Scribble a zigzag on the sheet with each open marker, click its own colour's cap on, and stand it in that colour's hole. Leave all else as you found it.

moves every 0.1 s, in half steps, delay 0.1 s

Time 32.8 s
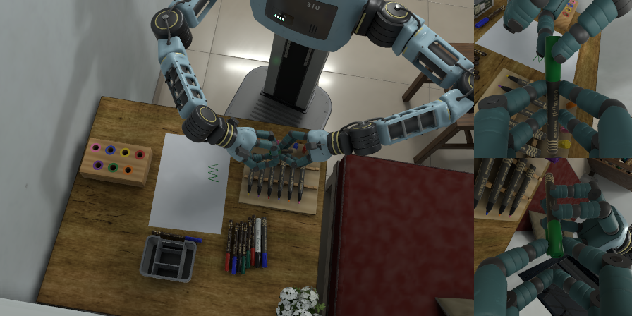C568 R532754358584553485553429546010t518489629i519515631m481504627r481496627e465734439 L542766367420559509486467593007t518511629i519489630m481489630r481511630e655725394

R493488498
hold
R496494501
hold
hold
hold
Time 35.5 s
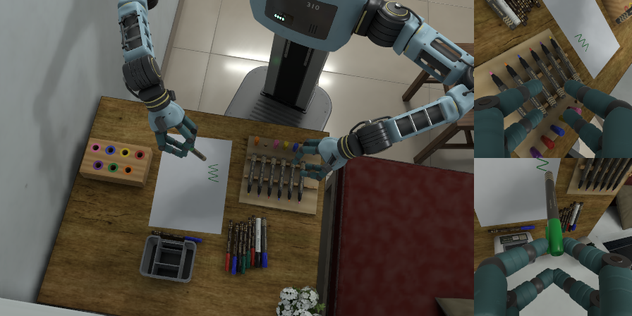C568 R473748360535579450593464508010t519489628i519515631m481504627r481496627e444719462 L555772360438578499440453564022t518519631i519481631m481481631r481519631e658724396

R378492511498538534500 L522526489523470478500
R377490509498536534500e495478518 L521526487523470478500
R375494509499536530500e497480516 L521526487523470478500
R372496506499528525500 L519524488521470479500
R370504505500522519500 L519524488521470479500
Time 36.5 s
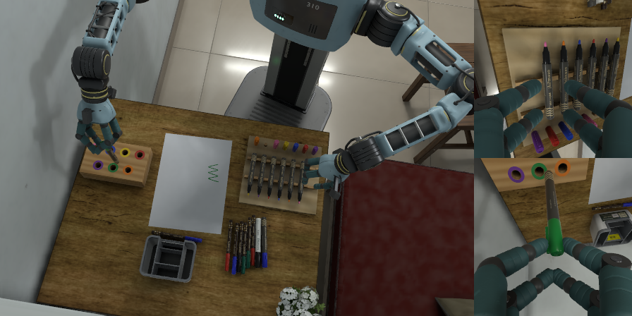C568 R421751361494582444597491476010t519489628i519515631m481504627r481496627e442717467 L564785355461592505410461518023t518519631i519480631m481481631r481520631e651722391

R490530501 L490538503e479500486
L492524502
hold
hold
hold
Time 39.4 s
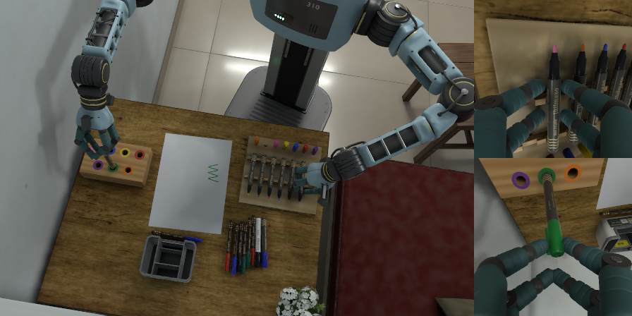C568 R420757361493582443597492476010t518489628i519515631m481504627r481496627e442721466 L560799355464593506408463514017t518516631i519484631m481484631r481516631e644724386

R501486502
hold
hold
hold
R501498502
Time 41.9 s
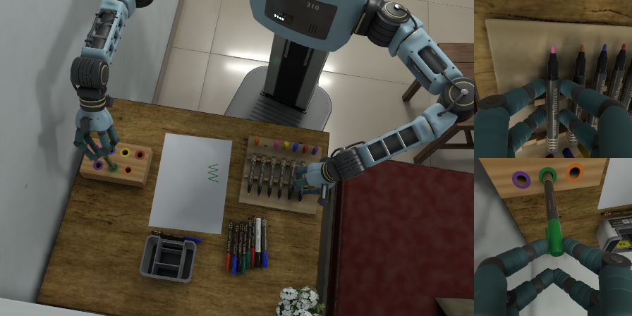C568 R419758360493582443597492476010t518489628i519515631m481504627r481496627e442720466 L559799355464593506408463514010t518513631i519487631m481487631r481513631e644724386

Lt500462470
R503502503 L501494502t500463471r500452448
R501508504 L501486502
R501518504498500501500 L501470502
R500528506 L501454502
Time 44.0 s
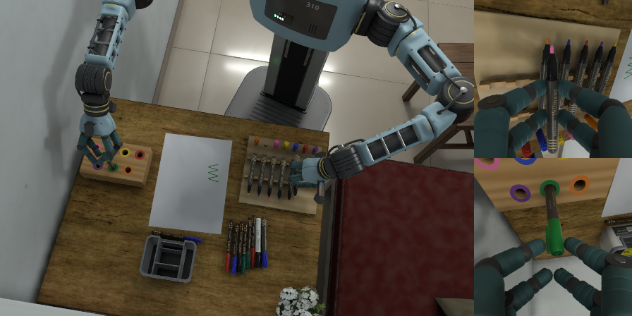C568 R419767361493581442597491476018t518485629i519520631m481509627r481491627e441724468 L552788357460590515409459504007t519510629i519488631m481488630r481511630e642722384

R503482503t500497501m500508502r500492502 L449492512525488507500
R506466505501496502500t501496502m500509503r500491503 L448492514526488509500
R511456507503492503500m500507503r500493503 L448492514526486509500
R523460514506480505500t500497501m500505502r500495502 L448492514526486509500
R536474520511470507500 L449494512526488509500
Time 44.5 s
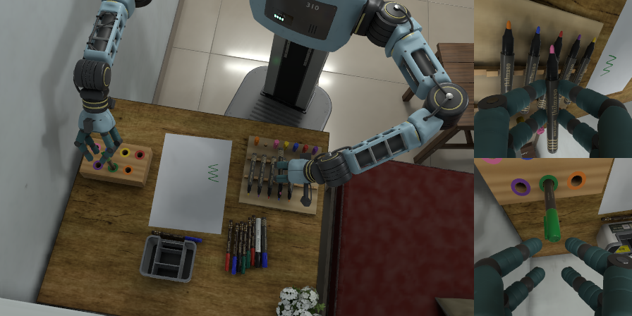C568 R420762362494581442597492479023t519481631i519520631m481518630r481482630e441723468 L541787359453584527412455488007t519510629i519488631m481488630r481511630e633723381

R544488526516462510500t500499500e501486504 L449492512526488509500
R548498527518458511500 L449492512525488507500
R553502528519456513500m500501500r500499500 L450492514525486507500t499464473m500549445
R555502529519454513500 L450494514523486507500
R555500529519454513500 L450494514526486509500
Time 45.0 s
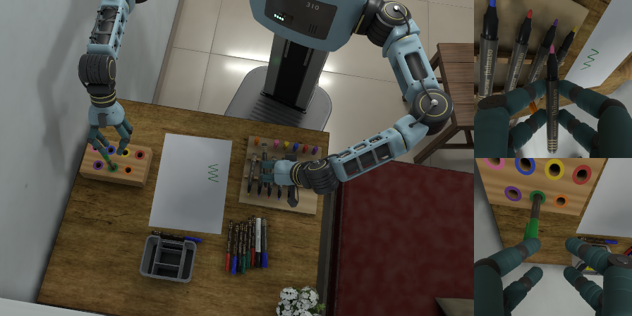C568 R429760367502587451600501506024t519480631i519520631m481520631r481480631e440720469 L530785362446576538416454472007t518511629i519488630m481488630r481511630e625726378

R553500530518454511500 L449492512524488509500
R553502530518454511500 L449494512525488507500
R553504530518454511500 L447496512523488507500
R555502529519454513500 L444504515519490507500
R554502527519454513500e509488482 L438512517514492504500
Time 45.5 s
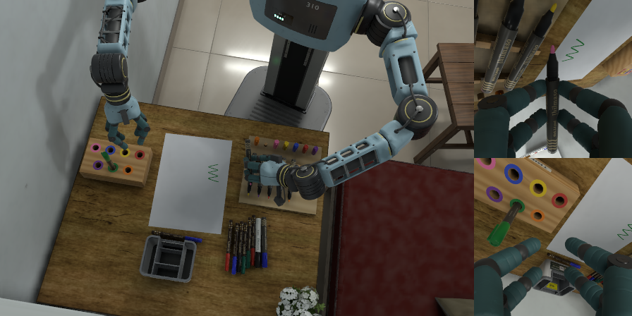C568 R440761373508593464592507539024t519480631i519520631m481520631r481480631e441719469 L519784364439565545421456456007t518511629i519488630m481488630r481511630e618730377

R554502527519454513500e510486484 L433520519
R553504528518454511500 L428526518503498501500
R553520528518454511500 L426530519
R548540527519456513500 L426530519
R545576524519456513500 L433530519
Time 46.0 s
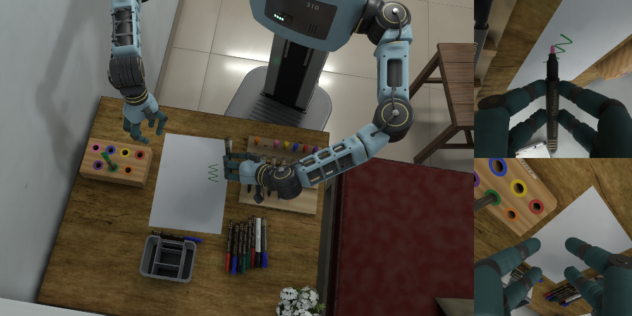C568 R451763379508597479573508568024t519480631i519520631m481520631r481480631e442717467 L504789367437562547423457453007t518511629i519488630m481488630r481511630e606735377

R540604521519456513500 L440530516
R538626520518454511500e511536469 L455528512
R535632518518456511500 L473524506e464512511
R533628517516460510500 L489518504
R528614514513466508500 L499512503t501465474i500550443
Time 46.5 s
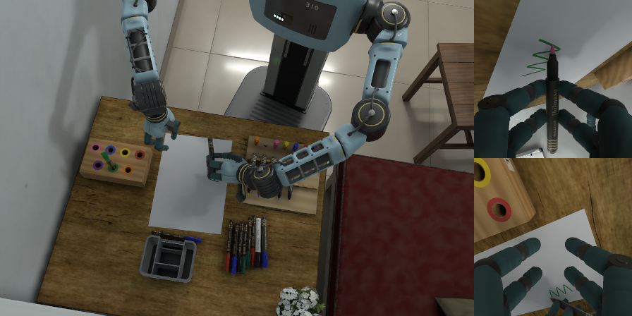C568 R458786383504600495548503588024t519480631i519520631m481520631r481480631e444723462 L493795369437562547423457453007t518511629i519488630m481488630r481511630e593740379

R520592511509478508500
R513566507
R505540503501496502500
R503522501
R501510502
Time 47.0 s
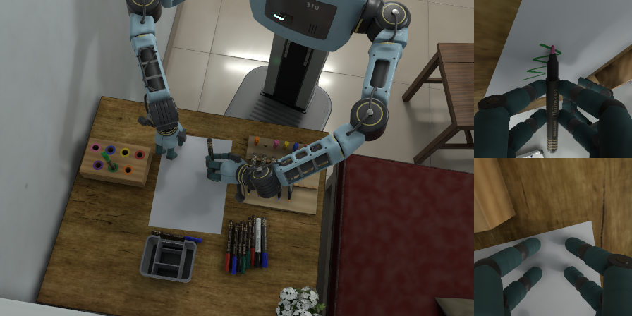C568 R461803385500600500536500593024t519480631i519520631m481520631r481480631e446730458 L493796369437562546423457453007t519511629i519488630m481488630r481511630e593740379

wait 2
Ri500500501
Rt500500501
hold
Ri500501501m500501501 L485500505
L454500514
Rt500499500 L443500520
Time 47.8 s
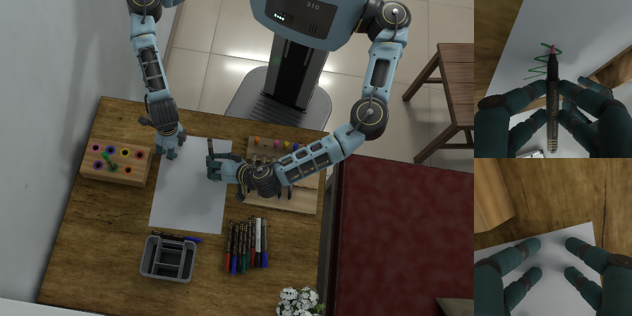C568 R461803385500600500536500593024t519480631i519520631m481520631r481479631e446730458 L493796370437562546423457453007t519511629i519488630m481488630r481511630e592740379

L455500518
L496500514t499465475m500548444
L540500515
Rm500501500 L559500515
L548500512
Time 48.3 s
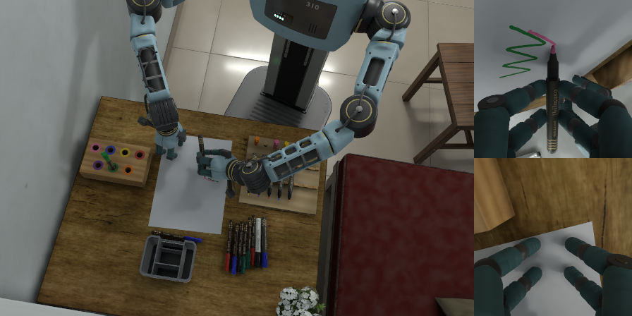C568 R461803385500600500535500593024t519480631i519520631m481520631r481479631e446730458 L487796373437562546423457453007t518511629i519488630m481488630r481511630e588740381

L508500512
L462500518
L443500520
L455500516
L495500512
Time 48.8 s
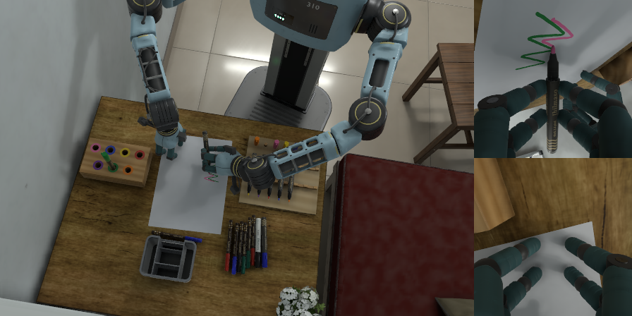C568 R461803385500600500535500593024t519480631i519520631m481520631r481479631e446730458 L488796376437562546423457453007t518511629i519488630m481488630r481511630e590740380

L542500514
L560500517
L547500515
L506500513
L460500519
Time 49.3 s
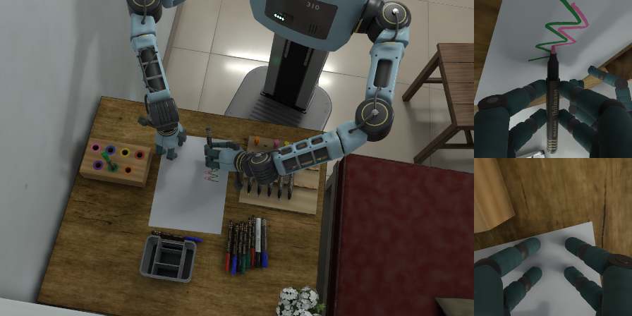C568 R461803385500600500536500593024t519480631i519520631m481520631r481479631e446730458 L493796379436562546423456453007t518511629i519488630m481488630r481511630e596739378

Rt499499501i500502501 L443500520
Rm500501501r500500501 L457500516
L497500511
R503506501 L542500514e544488486
Rm500501500 L560500517e559484482
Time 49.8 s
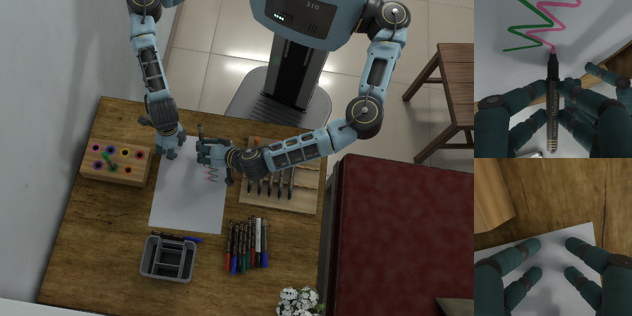C568 R461803385500600500536500593024t518480631i519520631m481520631r481480631e446730458 L486796381437562546423457453007t518511629i519488630m481488630r481511630e590739380

Rt500498500r500499500 L546500513
L523492507
L507478502
R501500502 L512456498496504501500
R501490502 L527436492489508505500
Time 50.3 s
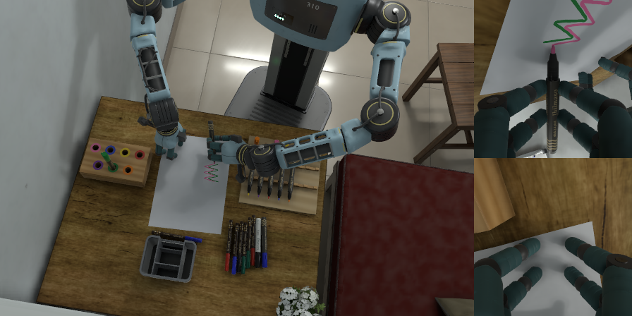C568 R461803385500600500536500593025t518479631i519520631m481520631r481480631e446730458 L493796384437562546423457453007t518511629i519488630m481488630r481511630e598736378

R507468502499500498500i500502500 L548428485480512508500
R515436502499500496500m500499500 L567426481471518513500
R540420502496498489500t500501500i500499500 L581430479465522515500
R572426503493494479500i500499500e497476505 L589432477461526516500
R604446503491490469500 L591434476459526517500
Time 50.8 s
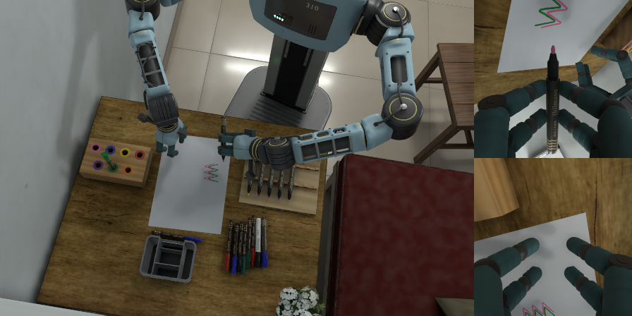C568 R464795385502600499535500594027t518478631i519522631m481521631r481479631e445728459 L503782381436565542423446467007t518511629i519488630m481488630r481511630e610728376

R623462504490488461500 L590436474459526517500t501465475m500548443r500452447
R633470503489488457500 L591438476459526517500
R637472503488488455500m500501500 L590438474459526515500
R639474503486488456500e504518492 L591446476459526515500
R641474502486488456500 L590458474459524515500e582492533
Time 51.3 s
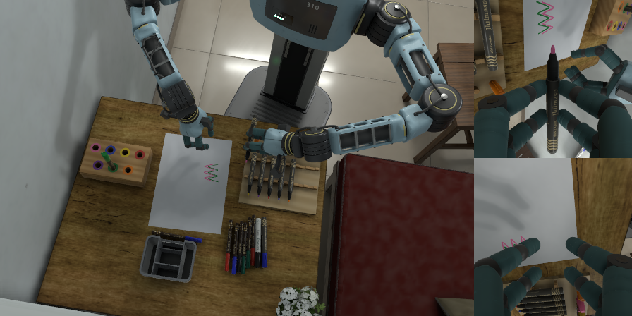C568 R488786385527596494528499596026t518479631i519521631m481520631r481479631e445728460 L522768375435568533427432499007t519511629i519488630m481488630r481511630e630722380

R639476503486490456500 L590476474461524516500e578500536
R637480503489490459500 L590490474461526516500
R633490505492492467500 L591502476461526516500
R628502502 L590506474459526515500
R623512504496498489500 L591508476460524514500
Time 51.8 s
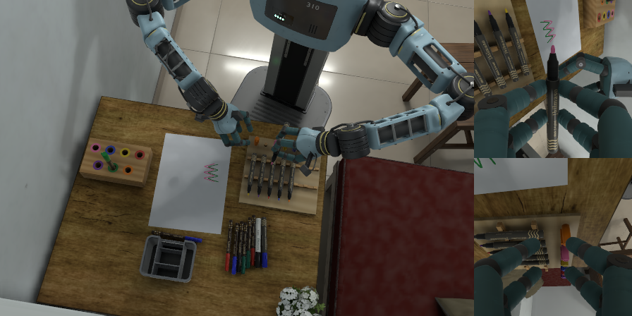C568 R517781386553584489520500598026t518479631i519521631m481521631r481479631e447732457 L540763370432569524438428531007t519511629i519488630m481488630r481511630e648722388

R618518503 L588508475460524514500
R602520504 L578508480464520513500
R581516504e538504461 L560506483472518511500
R553510502e527498473 L539502490481512508500
L520500496
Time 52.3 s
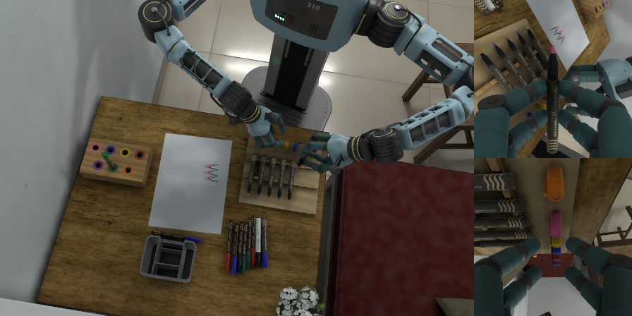C568 R540785386557581489519500598026t518479631i519521631m481521631r481479631e456735447 L558765364428567517452435559007t519511629i519488630m481488630r481511630e660726399

Lt500465476i500549443
hold
hold
R499508503
R501518502
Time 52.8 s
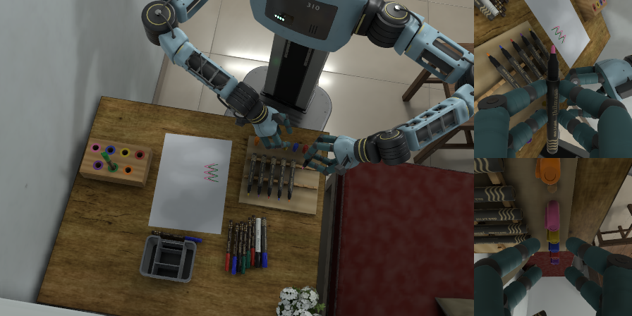C568 R544785386558581489519500598026t518479631i519521631m481521631r481479631e457734446 L560765364427567516455436563007t518511630i519488630m481488630r481511630e662727400

R501532502
R500538500
R499534503
R499524503
R499512503
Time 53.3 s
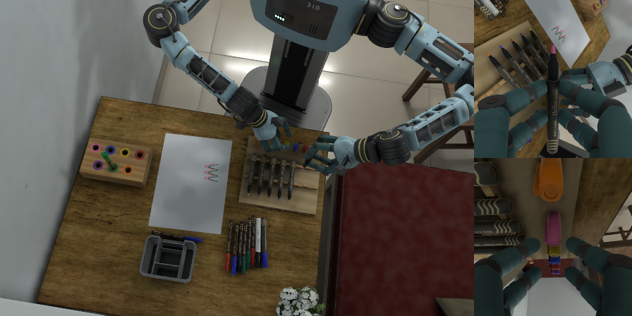C568 R544791386558581489519500598026t518479631i519521631m481521631r481479631e458738446 L560765364427567516455436563007t518511630i519488630m481488630r481511630e662727400

hold
hold
hold
Rt500505500i500494500m500495500r500506500
hold
Rt500506500i500494500m500495500r500506500
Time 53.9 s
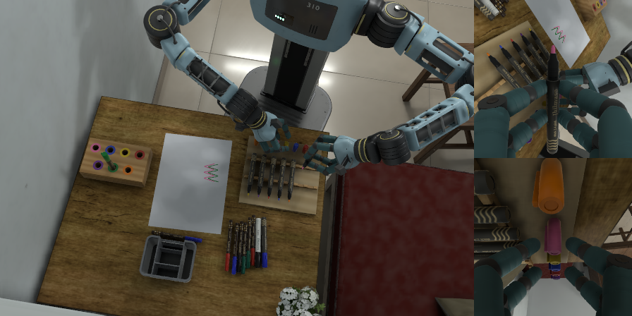C568 R544793386558581489519500598024t518480631i519520631m481520631r481480631e458738446 L560765364427567516455436563007t518511630i519488630m481488630r481511630e662727400

Rt500505500i500495500m500495500r500505500
Rt500503499i500496499m500497499r500504499
Rt500505498i500491496m500493497r500508497
Rt500508496i500486493m500489495r500511494
Ri500486494r500510495
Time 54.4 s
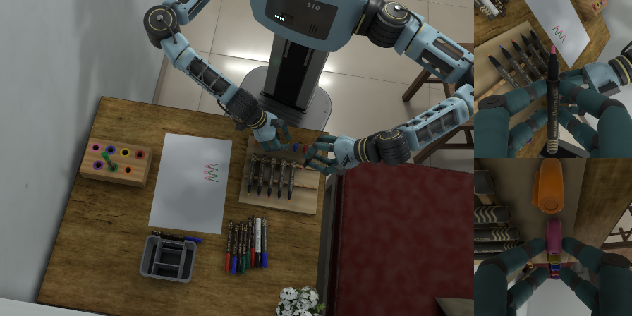C568 R544793386558581489519500598014t518485631i519516632m481514631r481487631e458738446 L560765364427567516455436563007t518511630i519488630m481488630r481511630e662727400

Rt500509497i500486495m500492497r500508497
Rr500505499
hold
hold
R499492503t500513495i500479491m500489495r500510495 L499500503494504502500
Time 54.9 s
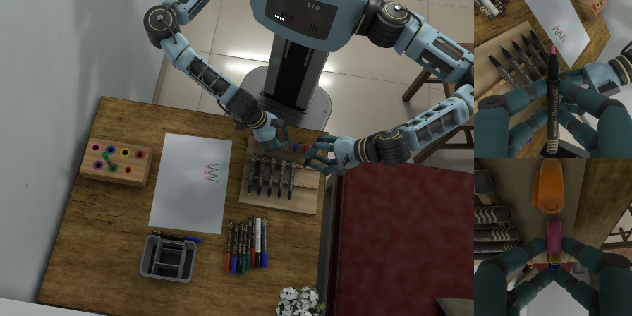C568 R544793386558581489519500598013t518486631i519515631m481507628r481495628e458738446 L560765364427567516455436563007t518511630i519488630m481488630r481511630e662727400

R499482503t501525486i500462475m500472481r500528480 L499500503487506504500
R496462501501500497500t501537473i500450452m500459460r500540459 L501500502478512509500
R492444496503504497500t500539469i500449444m500458453r500542452 L501498504468518512500
R483426486510510493500i500448443m500458453e494474502 L501498504462522514500
R474412477517516486500t499537471e494472502 L499498504461524516500t500466477r500452446
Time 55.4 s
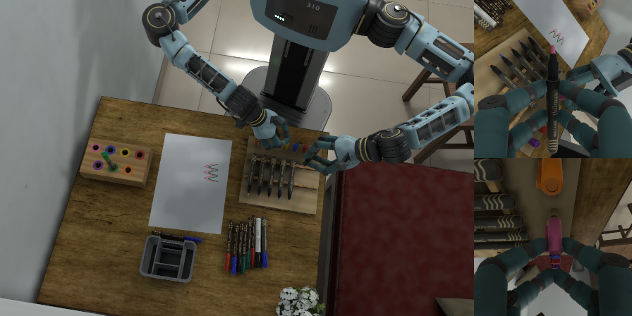C568 R543786386558580489520499598010t519488629i519514631m481505627r481496628e457737446 L560765363425565513463443574007t518511630i519488630m481488630r481511630e663727402

R465404467524522482500e496474501 L499500503459524517500
R459398462527524479500t501537472e499476498 L497500503461524516500
R456396459528526477500e503476495 L485500507466520513500
R454394460528528477500 L469498508474514510500
R454394460528528477500 L447498512
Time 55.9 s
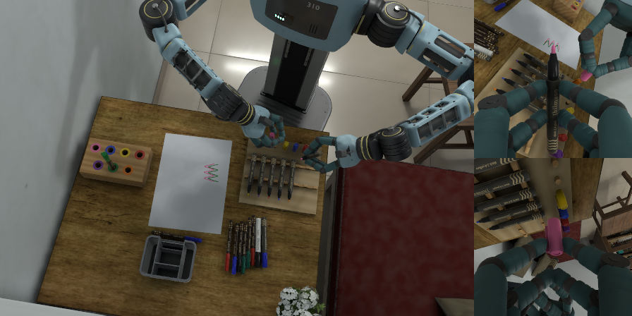C568 R536766378567574493534478591010t519489629i519515631m481505627r481496628e457731446 L559765364420560509482463591007t518511630i519488630m481488630r481511630e665728404

R454394460528528477500 L431498515493504504500
R458402459530528476500 L435498514
R464412457530528476500e523476480 L449498512
R475436453528528477500e528482477 L471498509
R486460448529528478500e536490474 L487498506e491496490
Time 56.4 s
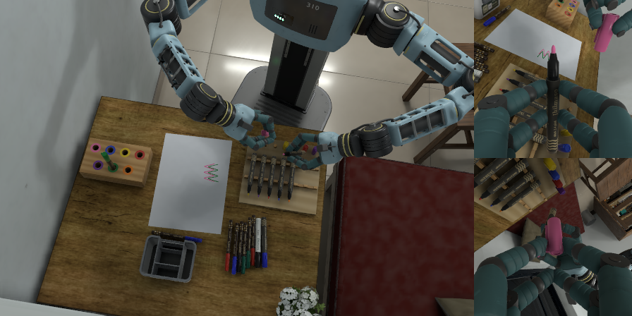C568 R527746369577563493546453576010t519489629i519515631m481505627r481496628e459726444 L547765366419558508485467593007t518511630i519488630m481488630r481511630e660728398

R495482445529528478500e542500468 Le494494495
R501494441528528477500e548502464
R504502444526528477500e546508467
R505504448525526480500
R510510464520522483500
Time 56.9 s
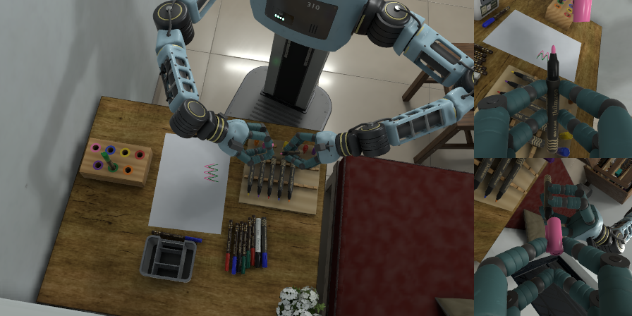C568 R527742356585552490549431554010t519489629i519515631m481505627r481496628e467725438 L546765366419558508485467593007t518511630i519488630m481488630r481511630e659727397

R512516479515516489500
R515520495t499536473i501448442
R512516505503504497500
R508510506
hold
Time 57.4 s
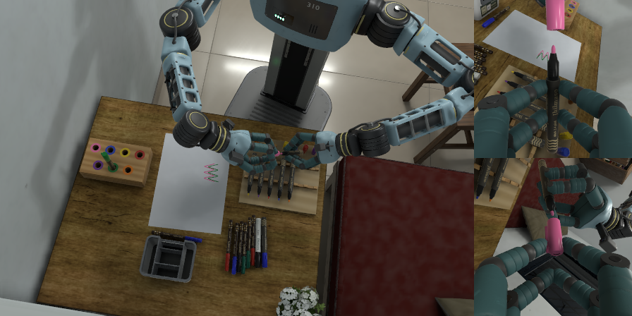C568 R529745352587548487549424543010t518488629i519514631m481505627r481496628e471728436 L546765366419558508485467593007t518511630i519488630m481488630r481511630e659727397

hold
R499500504
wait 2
R505512503508498491500
R511524503514496483500
R516530503516496483500
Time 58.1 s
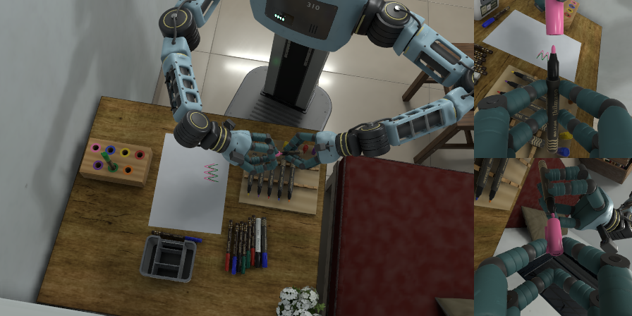C568 R530746353587547487548423543010t518488629i519514631m481505627r481496628e471729436 L546765366419558508485467593007t518511630i519488630m481488630r481511630e659727397

R517526507
R514518510
R507512510i501448441
R507502510499500503500 Lt500466478m500548442
R507496510497500503500
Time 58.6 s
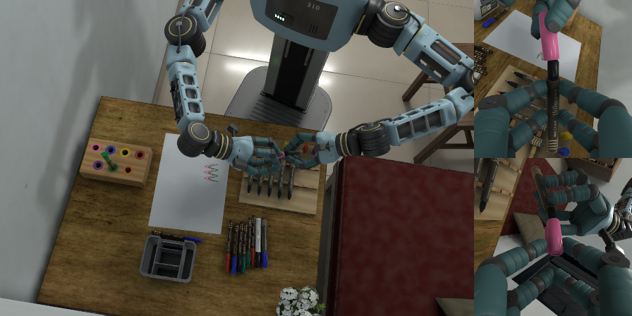C568 R533751353591541492541417538010t518488629i519514631m481505627r481496628e474733434 L546765366419558508485467593007t518511630i519488630m481488630r481511630e659727397

R510494512493500511500
R510496512486502517500
R510498512484502522500
R510500512484502522500
R507500510488500516500
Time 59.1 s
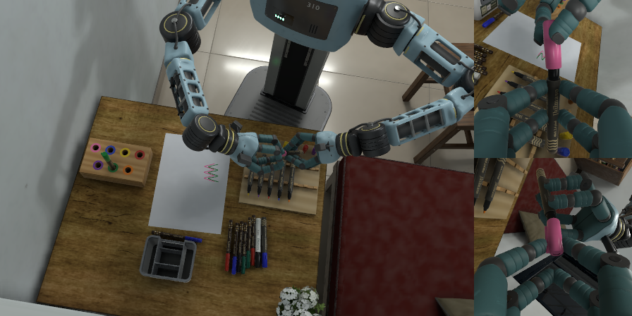C568 R535751355587548488548423542010t518488629i519514631m481505627r481496628e471732436 L547765366419558508485467593007t518512630i519489630m481489630r481511630e659727397

hold
R501498504497500503500
hold
Rt500536474i501448440
hold
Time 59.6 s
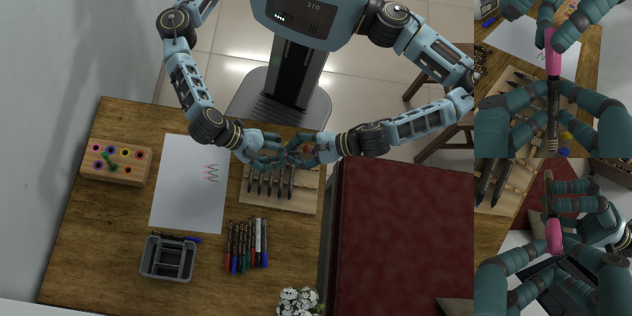C568 R536751356583553485553429546010t518488629i519514631m481505627r481496628e469730437 L547765366419558508485467593007t518512630i519489630m481489630r481511630e659727397

R499502504
R504506507
R509514510
R517520514
R519524515
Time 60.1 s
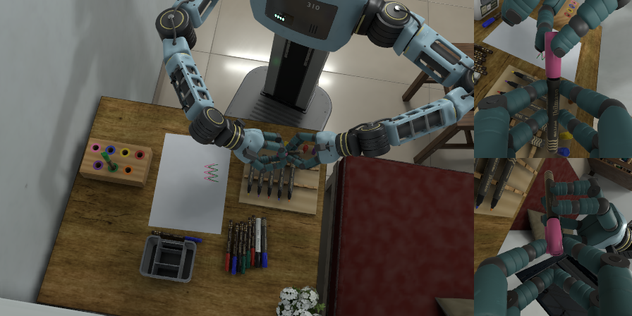C568 R537752356583553485553429546010t518488629i519514631m481505627r481496628e468731437 L546765366419558508485467593007t518512630i519489630m481489630r481511630e659727397

R519524515 L496496501498500501500
R517520514 L496492499
R511514509t502537471i500448444 Lt501462469i500549447m500548448r500452448
R506504505
R500494500
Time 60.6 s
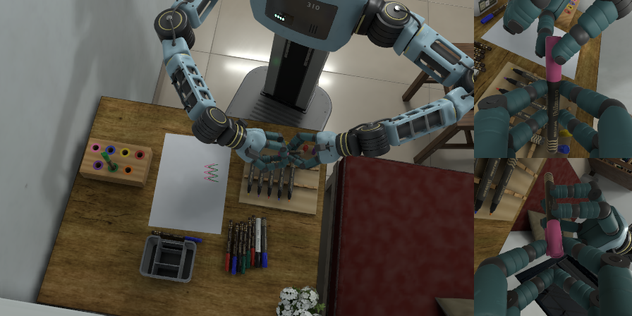C568 R538754357583553485553429546009t517489629i519514631m481505627r481496628e467732438 L547767367420559508485467593007t518512630i519489630m481489630r481511630e659727397

R495488497
R492486496
R493488498
hold
hold
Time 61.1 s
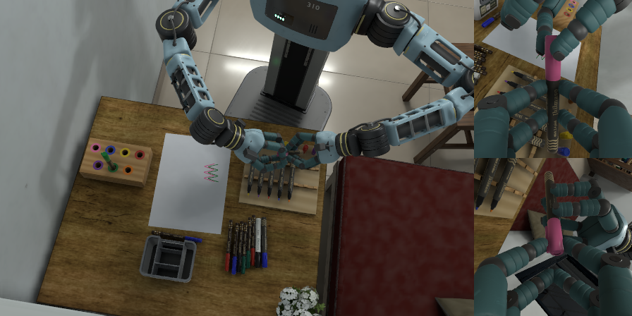C568 R537752356583553486553429546010t519489629i519515631m481505627r481496628e469732437 L546765366419558508486467593007t519511629i519488630m481489630r481511630e659727397

hold
R497496503 L499500503t500470479i500543463m500542464r500458464
R495498504 L497500503t500489494i500518491m500518491r500482491
R493498504 L495500504t500501500i500499500m500499500r500501500
R493498504 L495500504t500503500i500497500m500497500r500503500
R493496504 L495500504t500503500i500496500m500496500r500504500
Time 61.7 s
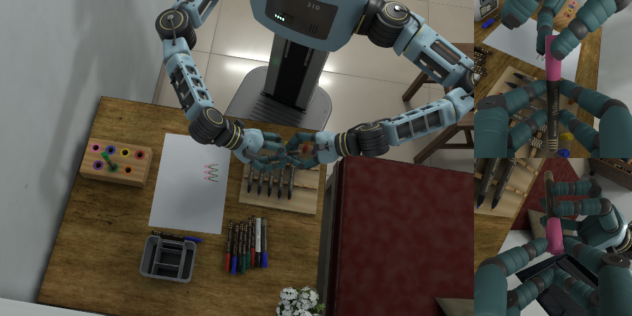C568 R536752356583553485553429546010t520489629i519515631m481505627r481496628e468732437 L546765366419558508486467593011t519513630i519486630m481486630r481513630e658727397

R493496504 L499498503
R487496504 L511490501t500501500
R476494505500502500500 L525482499
R453492510501508504500 L535480498503496497500
R431488515502516508500 L537486497506492492500t500501500i500499500m500499500r500501500
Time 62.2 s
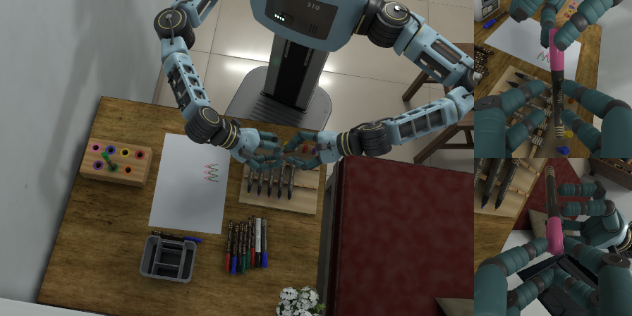C568 R533752356583553485554429546010t520489629i519515631m481505627r481496628e467731438 L548764365419558508485467593016t519516630i519483630m481483630r481516630e659727397

R412488519504528513500 L526496496511486488500t500502501i500498501m500498501r500502501
R404490521507536515500 L515506495513482488500t500503501
R402492522508542519500e434470563 L506514494515480487500i500498501m500498501r500502501e499500498
R402494522508542519500e442464562 L505518494516478485500e494498494
R404492521507544521500 L505518494516478485500i500499500e489494491
